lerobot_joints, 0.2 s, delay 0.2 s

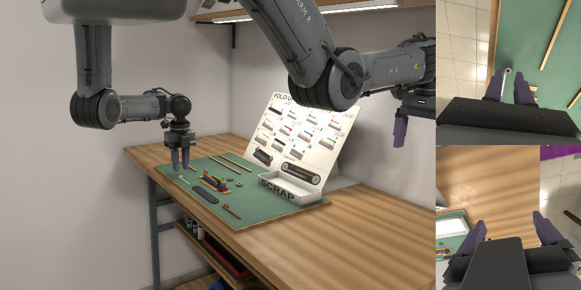R joints 39 -3 -5 61 2 -100 3, 636 -194 224, 0 0 -100, 0 -100 0, 94. L joints -8 -4 40 98 -54 -88 -76, 305 406 54, 0 0 -100, 100 0 0, 25. Torso joints 650. Base. Camera -161 -628 452, 49 83 -28, 86 -51 0
{"right_j1.pos": 38.9, "right_j2.pos": -3.1, "right_j3.pos": -4.6, "right_j4.pos": 61.1, "right_j5.pos": 2.5, "right_j6.pos": -100.2, "right_j7.pos": 3.1, "right_grip.pos": 100, "left_j1.pos": -8.2, "left_j2.pos": -4.4, "left_j3.pos": 40.1, "left_j4.pos": 97.8, "left_j5.pos": -54.3, "left_j6.pos": -87.9, "left_j7.pos": -76.2, "left_grip.pos": 27, "t1.pos": 650.1, "forward.pos": 0.0, "left.pos": 0.0, "turn_left.pos": 0.0}

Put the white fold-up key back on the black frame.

{"right_j1.pos": 38.9, "right_j2.pos": -3.1, "right_j3.pos": -4.6, "right_j4.pos": 61.2, "right_j5.pos": 2.5, "right_j6.pos": -100.2, "right_j7.pos": 3.1, "right_grip.pos": 100, "left_j1.pos": -8.8, "left_j2.pos": -3.8, "left_j3.pos": 39.3, "left_j4.pos": 97.4, "left_j5.pos": -53.7, "left_j6.pos": -87.0, "left_j7.pos": -75.5, "left_grip.pos": 27, "t1.pos": 650.0, "forward.pos": -0.1, "left.pos": 0.1, "turn_left.pos": 0.0}
